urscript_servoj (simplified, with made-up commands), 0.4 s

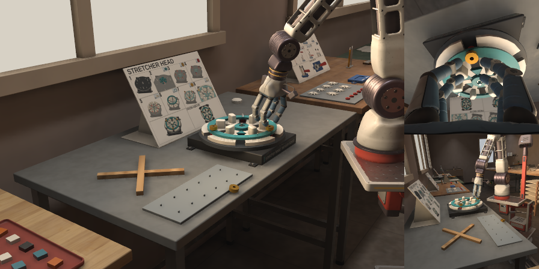R joints -2 2 139 -20 31 -27, 664 -33 115, 17 -17 -97, 71 70 0, 32, tips 19 -24 146, 18 24 146, -18 24 146, -18 -24 147. Torso joints 373. Base. Camera 771 1427 584, 7 -94 -34, -100 -7 -2
servoj([-0.0286, 0.0415, 2.4178, -0.3465, 0.5399, -0.4641])
rq_move(191)
set_thumb([0.019, -0.024, 0.146])
set_index([0.018, 0.024, 0.146])
set_middle([-0.018, 0.024, 0.146])
set_ring([-0.018, -0.024, 0.147])
set_torso([0.373])
set_base([0.000, 0.000, 0.0000])

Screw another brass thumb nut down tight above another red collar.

servoj([0.0461, 0.0225, 2.4582, -0.0786, 0.4122, -1.3671])
set_thumb([0.018, -0.024, 0.146])
set_index([0.018, 0.023, 0.146])
set_middle([-0.018, 0.024, 0.147])
set_base([0.000, 0.000, 0.0001])
